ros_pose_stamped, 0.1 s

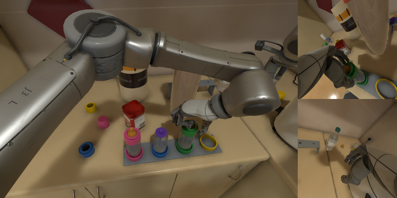R 514 -497 223, 0 0 -100, 70 -71 0, 45, tips 14 20 134, 26 81 136, 7 82 135, -11 44 71. L 421 -195 142, 0 -1 -100, -66 -75 0, 63, tips 12 -11 134, 25 -91 135, 7 -90 135, -11 -43 71. Base. Head -8 42. Camera 138 -16 545, 73 -10 -67, -14 -99 0
right_pose: {position: {x: 0.5143, y: -0.4967, z: 0.2235}, orientation: {x: -0.925, y: -0.381, z: 0.000, w: 0.002}}
right_gripper: {position: 0.0452}
right_thumb: {thumb_x: 0.0136, thumb_y: 0.0202, thumb_z: 0.1340}
right_index: {index_x: 0.0261, index_y: 0.0815, index_z: 0.1356}
right_middle: {middle_x: 0.0066, middle_y: 0.0817, middle_z: 0.1350}
right_ring: {ring_x: -0.0109, ring_y: 0.0436, ring_z: 0.0712}
left_pose: {position: {x: 0.4207, y: -0.1952, z: 0.1416}, orientation: {x: 0.936, y: -0.352, z: 0.001, w: 0.002}}
left_gripper: {position: 0.0633}
left_thumb: {thumb_x: 0.0121, thumb_y: -0.0111, thumb_z: 0.1338}
left_index: {index_x: 0.0254, index_y: -0.0908, index_z: 0.1354}
left_middle: {middle_x: 0.0069, middle_y: -0.0905, middle_z: 0.1355}
left_ring: {ring_x: -0.0107, ring_y: -0.0432, ring_z: 0.0713}
base: {forward: 0.0000, left: 0.0000, turn_left: 0.000}
head: {pan: -0.137, tilt: 0.734}

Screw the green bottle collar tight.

right_pose: {position: {x: 0.5138, y: -0.4966, z: 0.2235}, orientation: {x: -0.925, y: -0.381, z: 0.000, w: 0.002}}
right_gripper: {position: 0.0453}
right_thumb: {thumb_x: 0.0135, thumb_y: 0.0203, thumb_z: 0.1340}
right_index: {index_x: 0.0261, index_y: 0.0811, index_z: 0.1353}
right_middle: {middle_x: 0.0066, middle_y: 0.0810, middle_z: 0.1354}
right_ring: {ring_x: -0.0109, ring_y: 0.0436, ring_z: 0.0706}
left_pose: {position: {x: 0.4193, y: -0.1940, z: 0.1407}, orientation: {x: 0.965, y: -0.261, z: -0.001, w: -0.002}}
left_gripper: {position: 0.0539}
left_thumb: {thumb_x: 0.0130, thumb_y: -0.0155, thumb_z: 0.1338}
left_index: {index_x: 0.0254, index_y: -0.0865, index_z: 0.1353}
left_middle: {middle_x: 0.0069, middle_y: -0.0862, middle_z: 0.1355}
left_ring: {ring_x: -0.0107, ring_y: -0.0432, ring_z: 0.0714}
head: {pan: -0.135, tilt: 0.731}
